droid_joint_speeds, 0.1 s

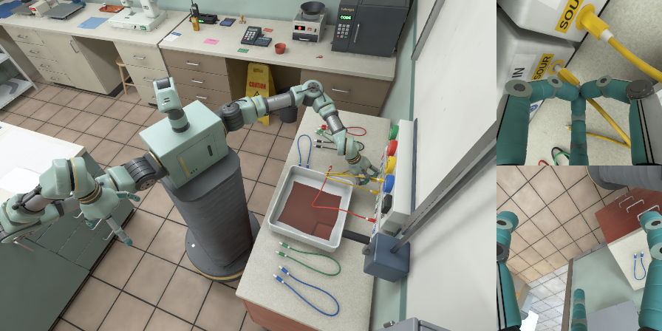R joints 166 69 -110 123 -107 159 118, 217 -345 441, 0 0 -100, 57 82 0, 142, tips 0 -82 147, 71 41 147, -71 41 147. L joints 99 71 -119 93 70 -60 149, 562 564 103, 52 32 -79, 12 -95 -30, 3, tips 0 10 133, 8 -5 130, -7 -5 134. Torso joints 433. Base. Camera 768 -232 1132, -50 35 -79, 65 76 -8

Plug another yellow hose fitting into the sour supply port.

[0.00, 0.00, 0.00, 0.00, 0.00, 0.00, 0.00, 0.00, 0.000, 0.000, 0.000, 0.000, 0.000, 0.000, 0.000, 0.000, 0.000, 0.01, 0.00, 0.01, -0.01, 0.02, -0.01, -0.02, 1.00, 0.000, 0.000, 0.000, -0.016, 0.011, -0.012, 0.000, 0.000, 0.000, 0.000, 0.000, 0.000, 0.00]
